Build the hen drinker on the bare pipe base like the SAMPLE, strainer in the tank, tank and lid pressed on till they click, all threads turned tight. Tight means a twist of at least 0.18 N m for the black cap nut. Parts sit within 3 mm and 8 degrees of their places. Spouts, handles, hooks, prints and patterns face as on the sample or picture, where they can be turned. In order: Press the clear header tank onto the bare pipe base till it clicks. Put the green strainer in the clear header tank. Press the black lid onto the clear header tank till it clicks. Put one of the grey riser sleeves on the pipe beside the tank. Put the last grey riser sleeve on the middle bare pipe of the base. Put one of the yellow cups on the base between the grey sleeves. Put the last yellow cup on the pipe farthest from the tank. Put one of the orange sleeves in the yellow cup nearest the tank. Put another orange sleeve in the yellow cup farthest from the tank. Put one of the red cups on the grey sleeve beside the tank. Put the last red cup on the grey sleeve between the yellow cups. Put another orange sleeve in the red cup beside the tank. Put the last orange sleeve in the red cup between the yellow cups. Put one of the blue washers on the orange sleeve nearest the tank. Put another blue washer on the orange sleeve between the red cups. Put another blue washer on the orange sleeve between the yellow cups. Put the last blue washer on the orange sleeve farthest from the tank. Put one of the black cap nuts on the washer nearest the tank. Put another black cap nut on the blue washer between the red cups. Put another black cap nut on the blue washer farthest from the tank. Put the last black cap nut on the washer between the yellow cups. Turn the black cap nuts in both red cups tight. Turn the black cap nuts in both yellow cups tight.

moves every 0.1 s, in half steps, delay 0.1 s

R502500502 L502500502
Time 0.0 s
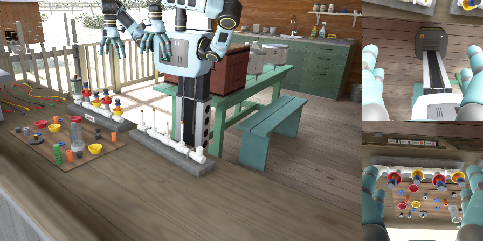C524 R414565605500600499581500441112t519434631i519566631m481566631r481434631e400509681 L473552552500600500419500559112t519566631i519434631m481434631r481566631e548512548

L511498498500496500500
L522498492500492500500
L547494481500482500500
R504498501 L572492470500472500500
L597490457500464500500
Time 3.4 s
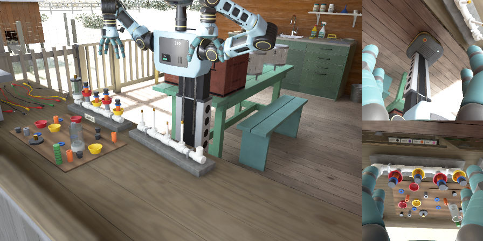C524 R412565605499600498581500442112t519434631i519566631m481566631r481434631e400510682 L525552529500600500400500493112t519566631i519434631m481434631r481566631e588533552

R402478527483488515500e512508558
R384476537482484519500e513516566
R369476548481480523500e513524574
R357478560480476527500e514534581
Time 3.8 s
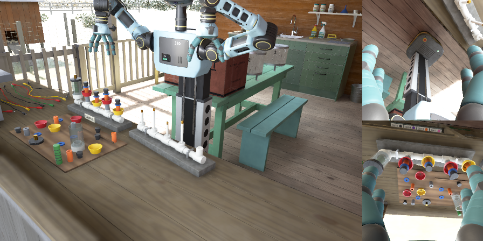C524 R398562608493599489585500447112t519434631i519566631m481566631r481434631e402511691 L525552529500600500400500493112t519566631i519434631m481434631r481566631e588533553

R350486575482472529500e513544584
R349498585483466531500e513556584
R352512592487460532500e508568579
R358530593493454533500e503580572
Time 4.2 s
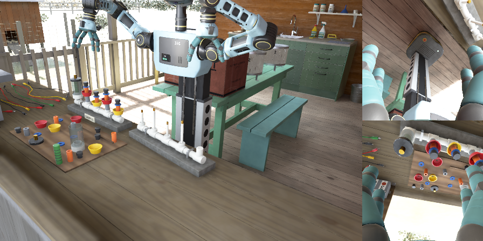C524 R375559618483596476591506460112t519434631i519566631m481566631r481434631e403518704 L525552529500600500400500493112t519566631i519434631m481434631r481566631e588533552

R367550587499448536500e498588561
R381570573504440538500e490596547
R395586554510432539500e483598531
R410596530516424542500e476598515
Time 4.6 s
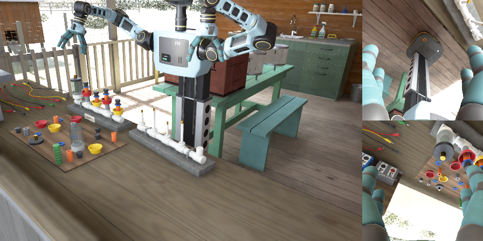C524 R350567632473590465596525490112t519434631i519566631m481566631r481434631e403535716 L525552529500600500400500493112t519566631i519434631m481434631r481566631e588533552

R425602505522416543500e468596497
R439602481527410547500e464586484
R449596459533406550500e459574471
R458584444536404554500e459556461
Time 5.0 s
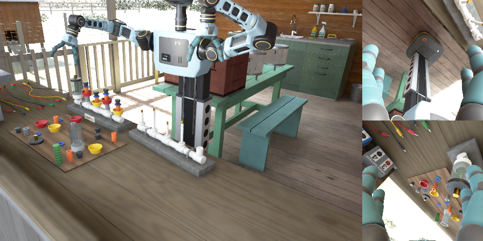C524 R339581633470587462586542529112t519434631i519566631m481566631r481434631e399547716 L525552529500600500400500493112t519566631i519434631m481434631r481566631e588533552

R465570433539402557500e461544453 Le498500498
R470554430543404560500e462530449
R472538431547406561500
R472524437549412561500
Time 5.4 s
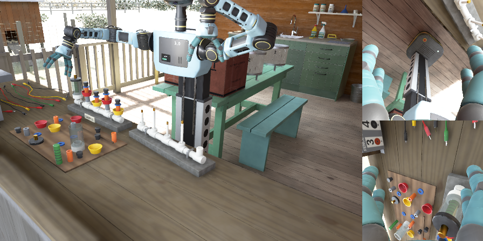C524 R332594622463585462537551578112t519434631i519566631m481566631r481434631e392555707 L525552529500600500400500493112t519566631i519434631m481434631r481566631e588533552

R473514445549418557500e471502451
R473502453548426555500e478486459 Le500496502
R473494464545436550500e483480464
R473486472541444547500e486476470 Le500496502
